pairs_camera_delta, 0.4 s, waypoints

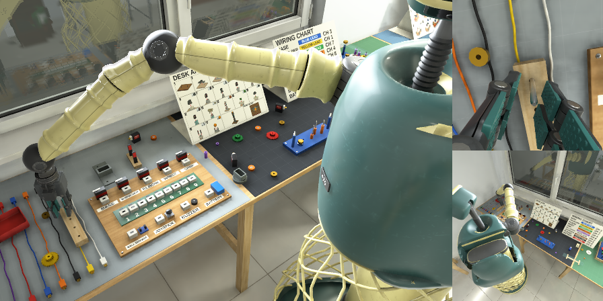R -546 193 1228, 0 75 66, 99 -11 13, 28. Base. Camera 1017, 0 -75 -66

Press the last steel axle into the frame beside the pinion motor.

position x=+1 y=+0 z=-1 grip=-28 | base forward=+0 left=+0 turn_left=+0.0
